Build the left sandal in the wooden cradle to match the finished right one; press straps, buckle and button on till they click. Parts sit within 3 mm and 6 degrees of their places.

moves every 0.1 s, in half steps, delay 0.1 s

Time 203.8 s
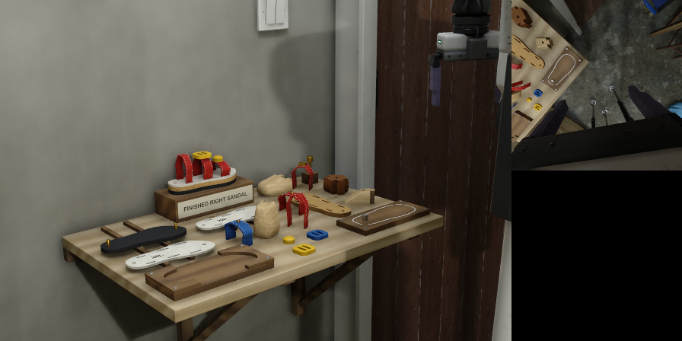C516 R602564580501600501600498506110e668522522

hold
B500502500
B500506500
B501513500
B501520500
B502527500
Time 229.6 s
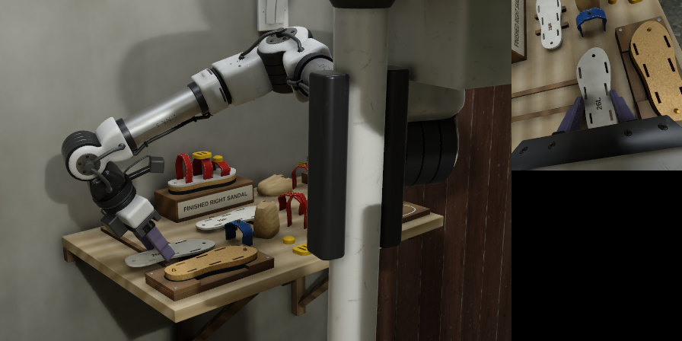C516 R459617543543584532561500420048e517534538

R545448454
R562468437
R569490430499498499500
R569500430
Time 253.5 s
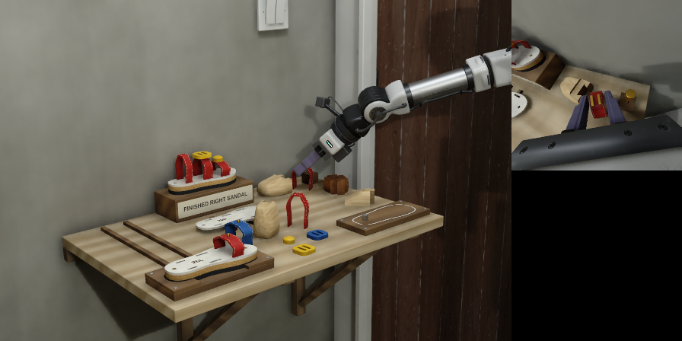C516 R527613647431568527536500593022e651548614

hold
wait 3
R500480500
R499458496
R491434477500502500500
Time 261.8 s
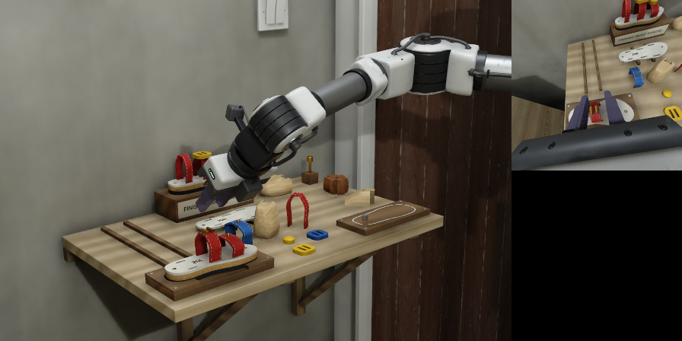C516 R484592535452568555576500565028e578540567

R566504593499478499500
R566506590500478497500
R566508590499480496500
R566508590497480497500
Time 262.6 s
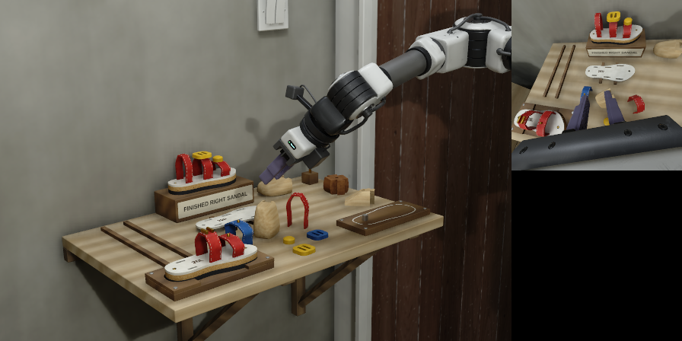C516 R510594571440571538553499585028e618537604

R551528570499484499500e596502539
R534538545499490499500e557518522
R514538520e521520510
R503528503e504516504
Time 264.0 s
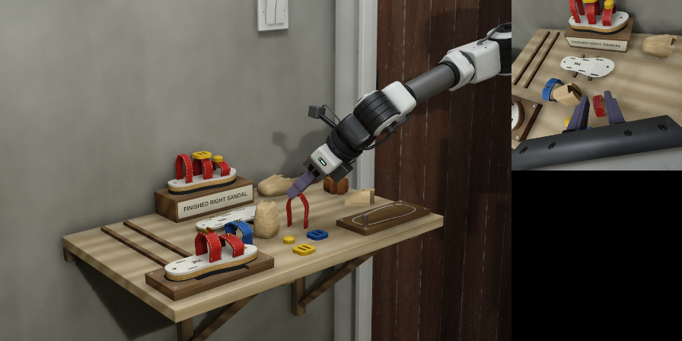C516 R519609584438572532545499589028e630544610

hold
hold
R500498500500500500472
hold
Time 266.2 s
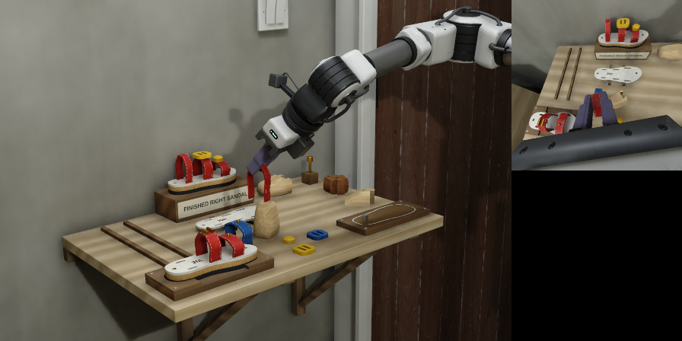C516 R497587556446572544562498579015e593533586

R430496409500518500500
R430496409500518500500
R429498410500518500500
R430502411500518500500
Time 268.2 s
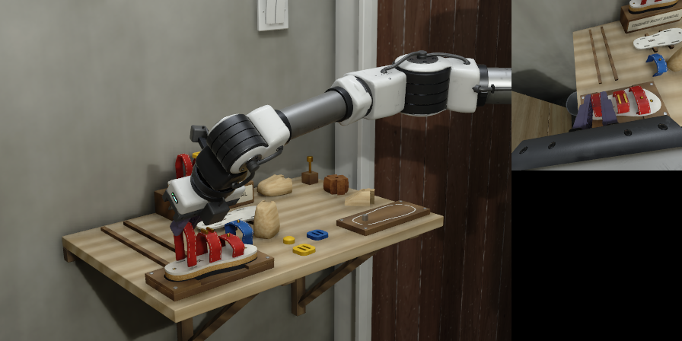C516 R470601521460572557579497561015e568548538

R500510500
R500512500
R500512500
R500512500
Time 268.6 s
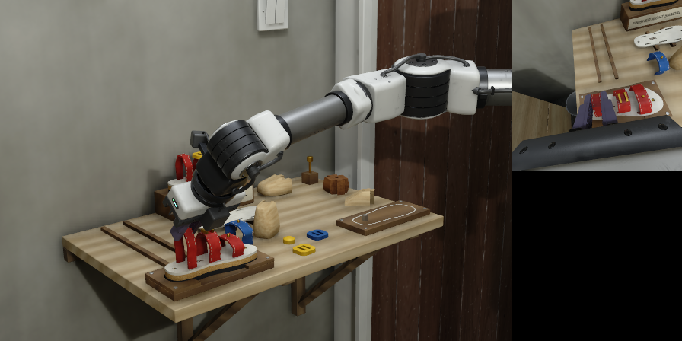C516 R470603521460572557579497561015e568549538

R500508500
hold
hold
R499510501
R497520503499500499500
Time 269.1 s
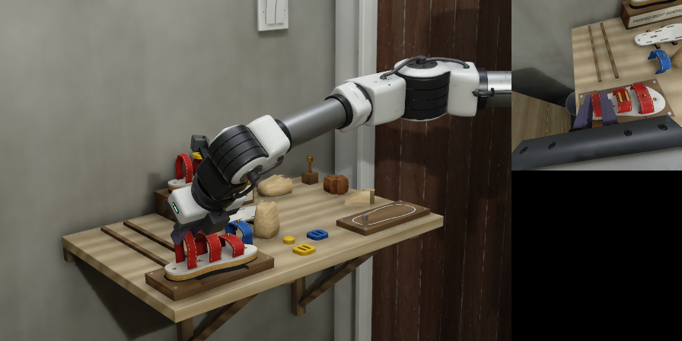C516 R470604521459572557579497561015e568550538

R497528506497500497500
R496534507
R496534507
R496532507
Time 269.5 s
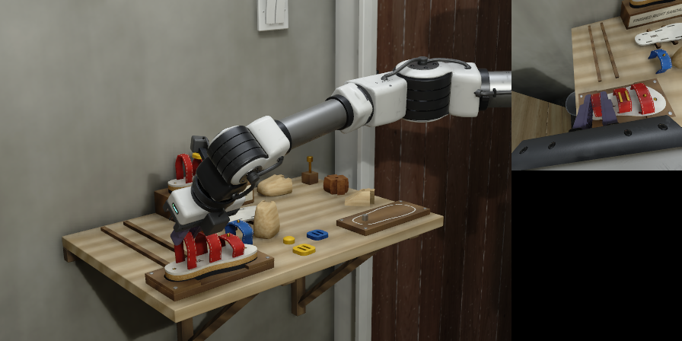C516 R470604521459572556579497561015e568550537

R497520503499500499500
R500508500
R500500500500500500500
R500496500
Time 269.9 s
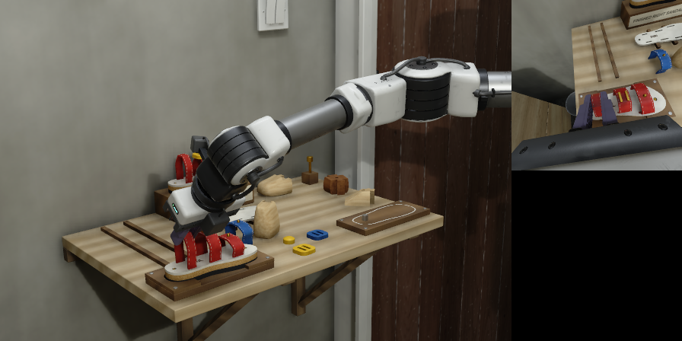C516 R470604521459572557579497561015e568550538

R500494500
hold
hold
hold
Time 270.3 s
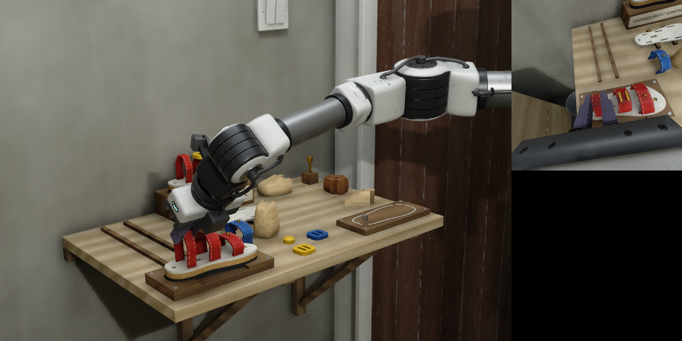C516 R470604521459572556579498561015e568549538

R501500499
R501502499501498499510
R501504499501498499508
hold
R501502499500500500500
R501496501
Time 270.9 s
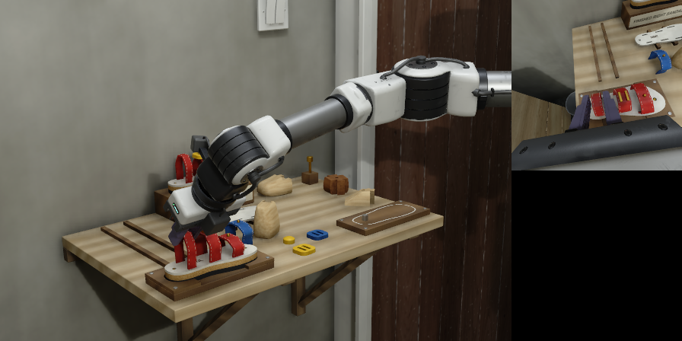C516 R470604521459572557579497561023e568549538

R501480501
R503460503500500500524
R517438511
R536434524
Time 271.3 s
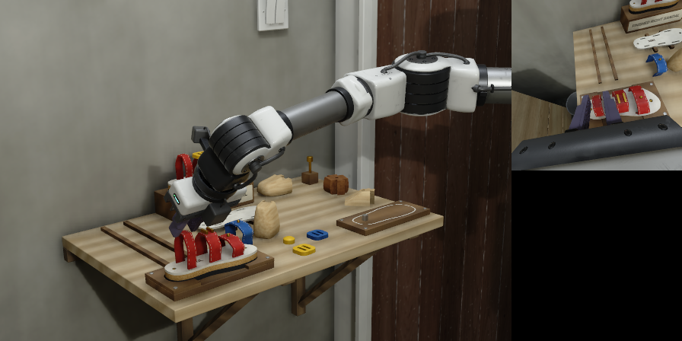C516 R471597522459572556579497561033e569545540

R564464541497498500500
R585506550
R595532557497498500500
R595538557499498499500
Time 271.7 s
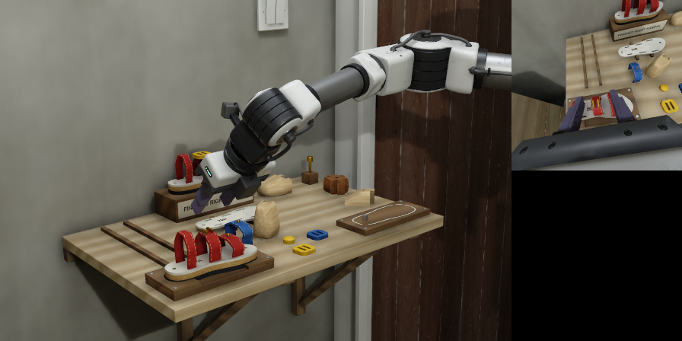C516 R486595531457572555578498562047e575541561

R595538557499498499500
R595540557499498499500
R598540557497498500500
R595542557496498499500e566502582
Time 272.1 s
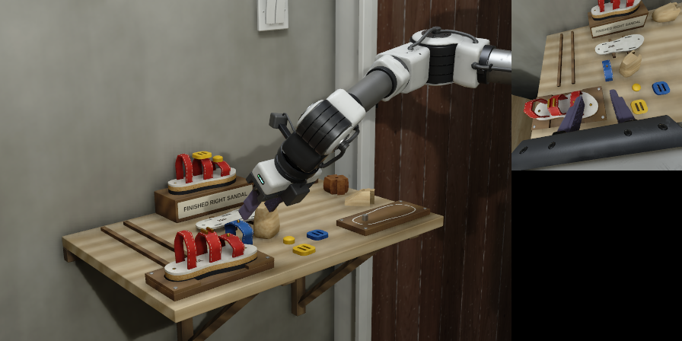C516 R505602542456572553577499564047e586541579

R588546553497498497500
R577550545499498499500
R550550527
R523542514
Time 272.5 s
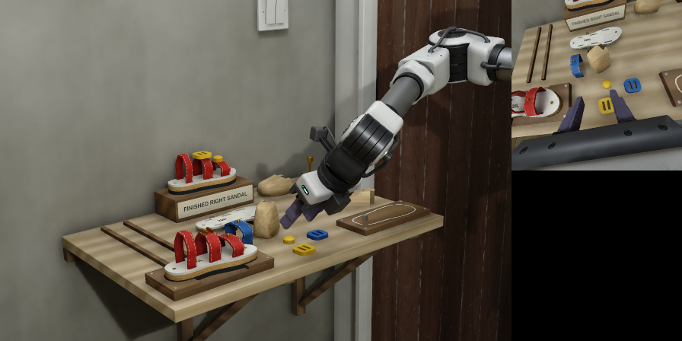C516 R520611551456573552576500565047e597543591

R503526503
R500512500
hold
hold
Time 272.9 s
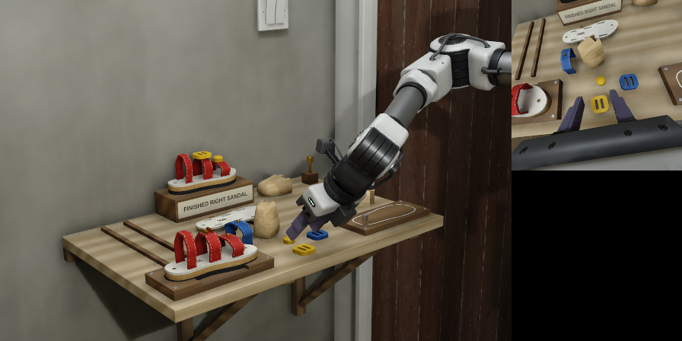C516 R521615551456573552576500565047e597545591

hold
R500516500
R499532501
R499540501
R499532501
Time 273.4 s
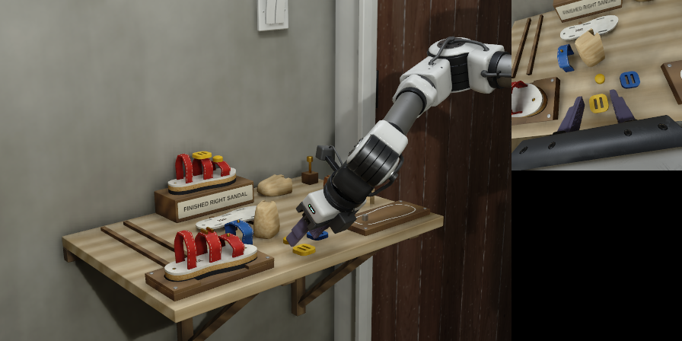C516 R520620552456573552576500565047e596548590

R500520500500498500500
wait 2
R500500500500500500460
R500500500500500500460
R500500500500500500460
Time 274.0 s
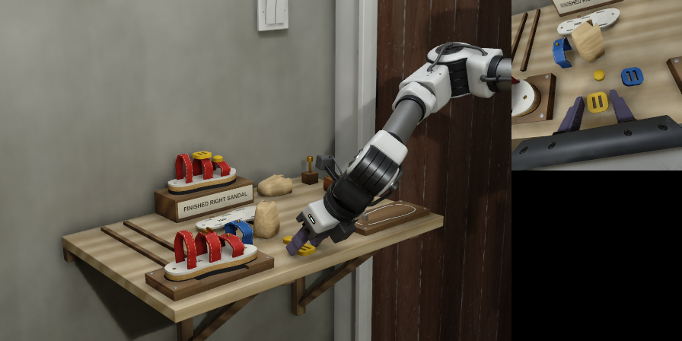C516 R520622552456573552575499566047e596549590

hold
R500500500500500500464
hold
R500498500
R500484500
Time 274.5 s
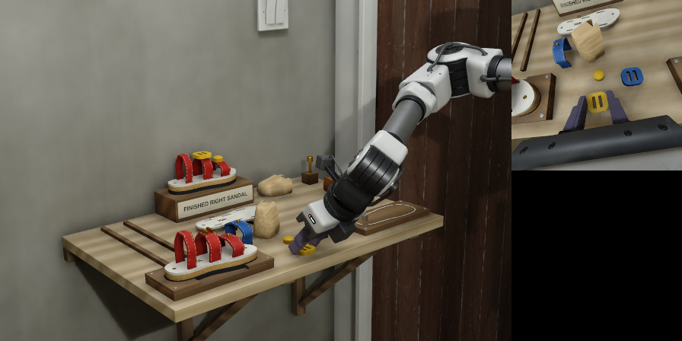C516 R520622552456573552575499566035e596549590

R497464500
R494436497
R486418492500502500500e499456496
R469412483e484450479
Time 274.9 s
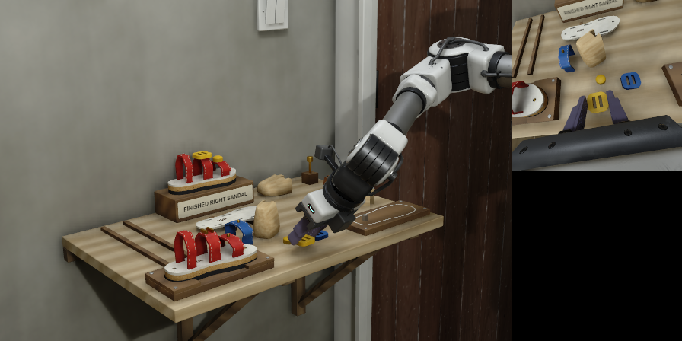C516 R520613551456573551575500566035e597544591

R449418472500502500500
R432434461500502500500
R420452455500504500500
R412474450500504500500
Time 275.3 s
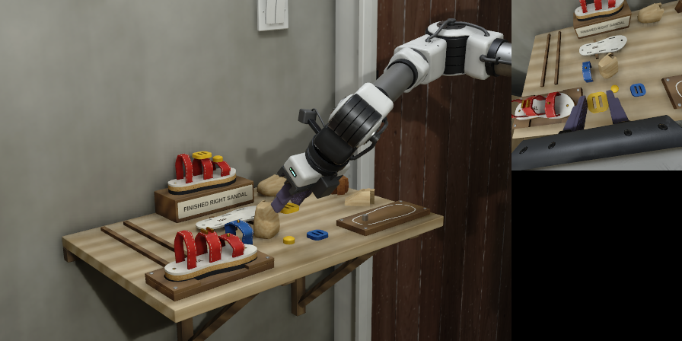C516 R509598545457574552577500564035e589538581

R408486448
R406492447501502501500
R411496448501504501500
R418504452
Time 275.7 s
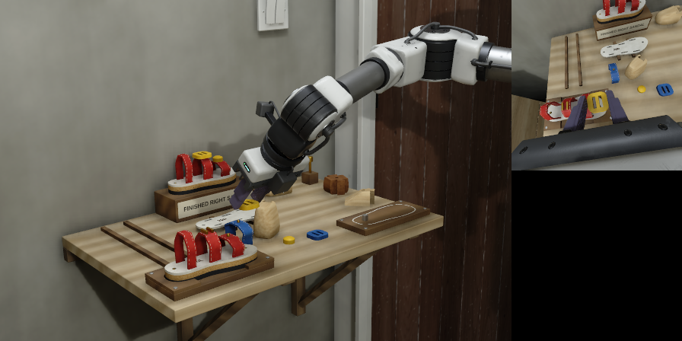C516 R491595535459574553578499562035e577540564

R432512461
R457522478
R480526492499500501500
R494520500
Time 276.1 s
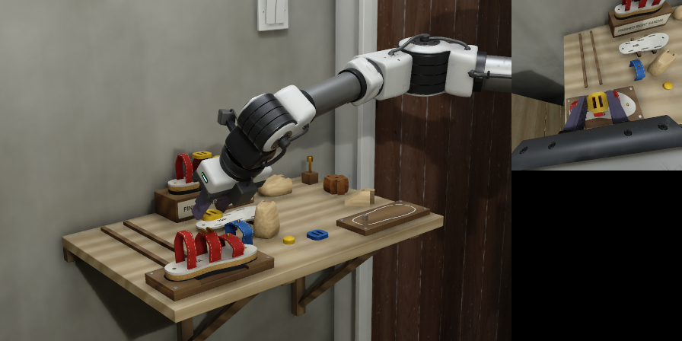C516 R479598528459574554579499561035e572544553

R499512499
hold
hold
hold
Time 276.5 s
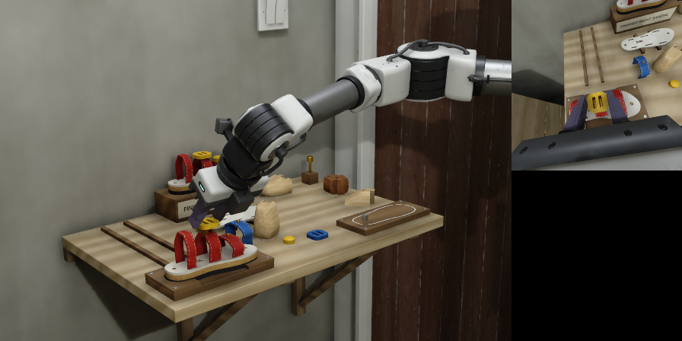C516 R479600528459574554579500561035e572545553

R499504501
R499506501
R500510500
R500508500501500501500
R500508500
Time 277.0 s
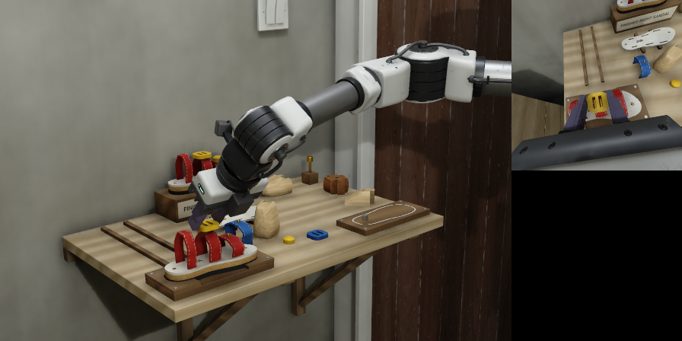C516 R479601528459573554579500561035e572545553

R500508500
hold
hold
hold
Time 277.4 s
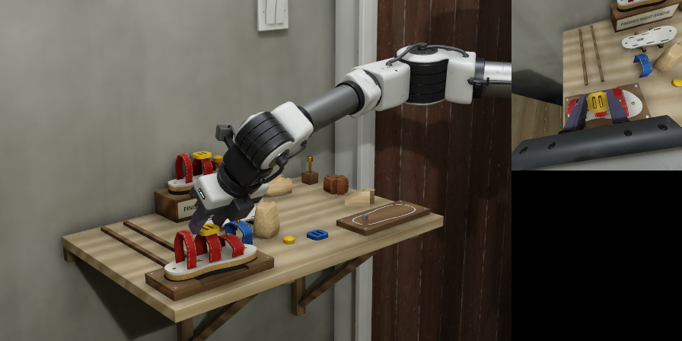C516 R479602528458573554579500561035e572546553

R497512503499500499500
R496522504497500497500
R496530507
R494536509497500497500
R494540509
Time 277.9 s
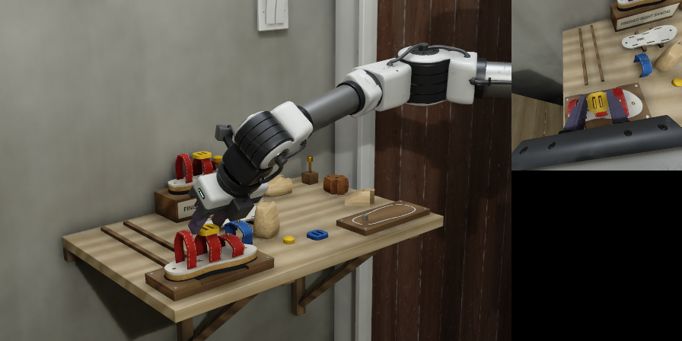C516 R479602528458573554579500561035e572546553

R494542509
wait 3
R494540509
R496532507
R497524506499500496500
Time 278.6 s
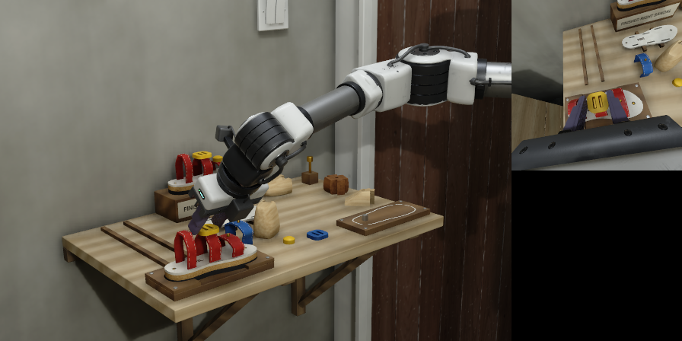C516 R479602528458573554579500561035e572547553

R500516503500500497500
R501508501
R501504501
R500500500500500500500
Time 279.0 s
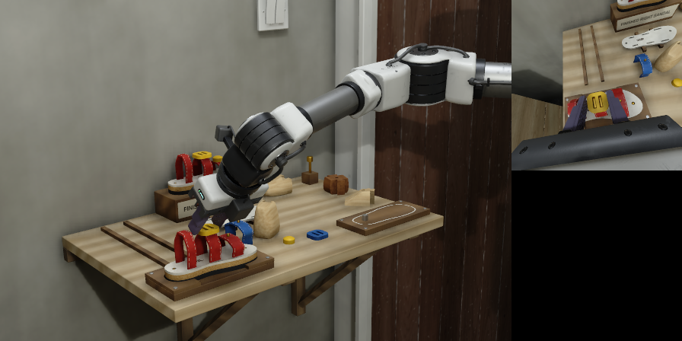C516 R479602528459573554579499561035e572546553

R500498500
R500496500
hold
hold
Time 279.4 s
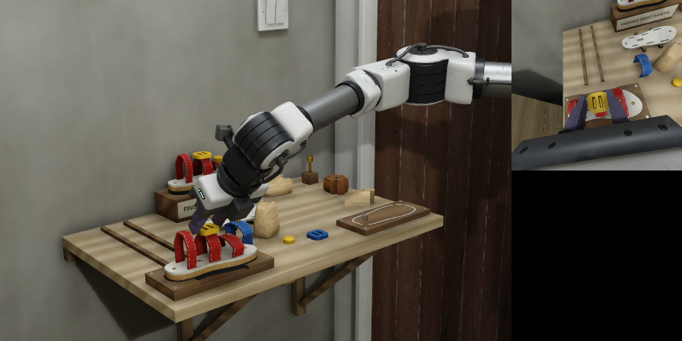C516 R479602528459573554579499561035e572546553

hold
R500494500
R500490500
R500490500
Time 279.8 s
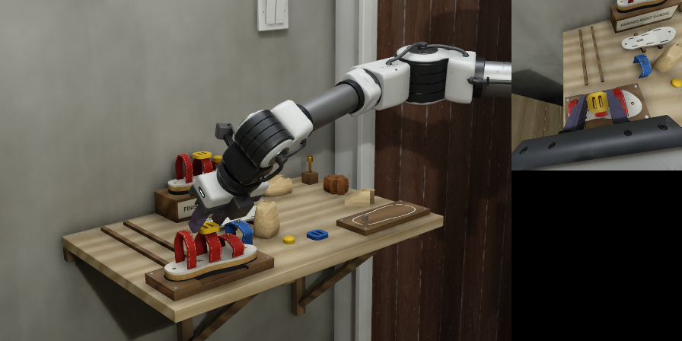C516 R479601528458573554579500561035e572545553

R500494500
hold
hold
hold
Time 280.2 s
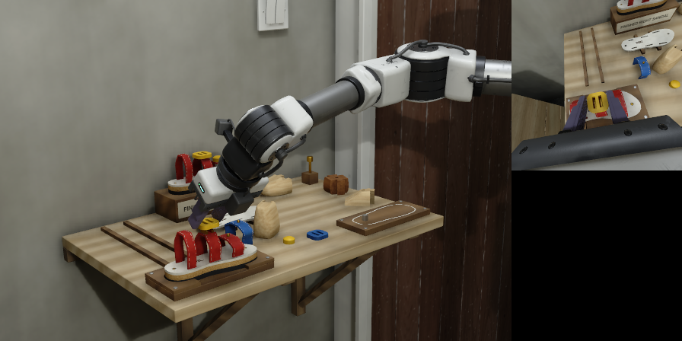C516 R479600528459573554579499561035e572545553

R500504500
R500506500
R500508500
R500510500
R500510500
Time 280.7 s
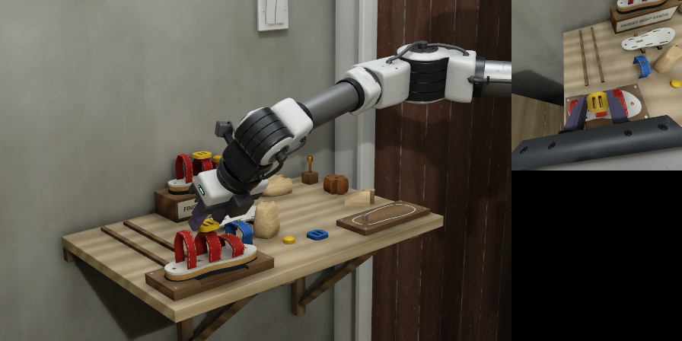C516 R479601528459573554579499561035e572545553

R500508500
R500504500
hold
hold
